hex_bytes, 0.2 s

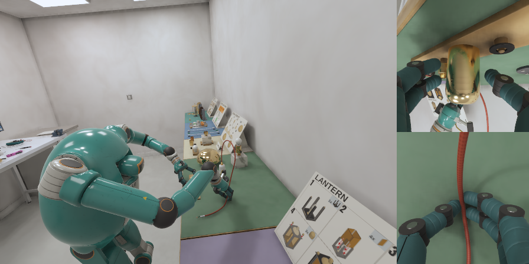R 93 622 792, 36 89 29, 81 -14 -56, 2, tips 0 -10 147, 12 8 147, -12 10 148. L -95 599 928, 58 64 -50, 66 -1 75, 53, tips 0 36 146, 12 -35 146, -12 -35 146. Base. Camera 643, -3 30 95, 100 10 0

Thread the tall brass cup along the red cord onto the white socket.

800800800800800800FFF800800800800800800800800800802801826800800800939800800800800800800800800800800800800
